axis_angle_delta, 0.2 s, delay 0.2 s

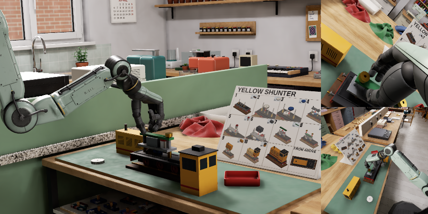R 564 -202 159, 5 -1 -100, 99 -16 5, 26, tips 17 35 148, 31 80 150, 8 80 150, -13 49 79. Camera -828 -1331 532, 78 60 -17, 60 -80 -4

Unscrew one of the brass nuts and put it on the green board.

position: 0.4 4.9 0.2; rotation: -0.96 0.14 -0.23 0.2; gripper: 3.0; thumb: 0.2 -0.3 0.1; index: 0.0 0.0 0.0; middle: 0.0 0.0 0.0; ring: 0.0 0.0 0.0
